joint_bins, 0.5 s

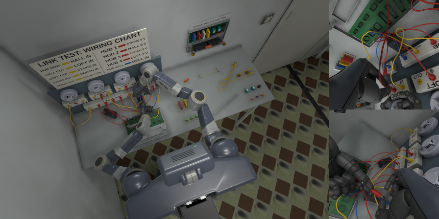R joints -3 88 -75 32 97 -79 -47, 607 49 257, -8 -16 -98, 15 97 -17, 13, tips 17 27 106, 18 67 108, 6 43 74, -10 40 66, -21 39 59. L joints 40 55 -90 110 16 -62 -110, 563 57 246, 98 -18 2, 3 26 97, 0, tips 15 -38 125, 16 -55 126, 6 -45 64, -10 -43 56, -22 -42 51. Torso joints 691. Base. Camera 17 76 1474, 34 -10 -93, -34 -94 -3

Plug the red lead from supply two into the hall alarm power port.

162 120 119 190 128 137 146 35 128 128 128 128 128 128 128 128 128 128 128 128 128 128 128 170 145 110 139 134 123 100 1 128 128 128 128 128 128 128 128 128 128 128 128 128 128 128 127 128 128 128
